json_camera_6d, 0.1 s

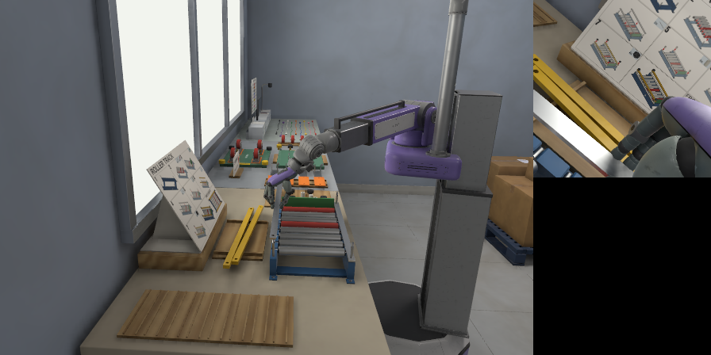R 37 95 1381, -2 97 22, -100 -1 -4, 14, tips 16 34 121, 21 64 123, 4 63 122, -13 61 120, -28 61 108. Base. Camera 633, 1 -96 -29
{"arm": {"position": [0.037, 0.095, 1.381], "rotation": [0.035, 0.222, -0.974, -0.999, -0.015, -0.039], "gripper": 0.014, "thumb": [0.016, 0.034, 0.121], "index": [0.021, 0.064, 0.123], "middle": [0.004, 0.063, 0.122], "ring": [-0.013, 0.061, 0.120], "little": [-0.028, 0.061, 0.108]}, "base": [0.000, 0.000, 0.000]}

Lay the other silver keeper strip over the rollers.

{"arm": {"position": [0.037, 0.100, 1.383], "rotation": [0.045, 0.218, -0.975, -0.999, -0.014, -0.049], "gripper": 0.000, "thumb": [0.016, 0.059, 0.109], "index": [0.020, 0.048, 0.118], "middle": [0.005, 0.056, 0.119], "ring": [-0.012, 0.057, 0.118], "little": [-0.028, 0.061, 0.108]}, "base": [0.000, 0.000, 0.000]}
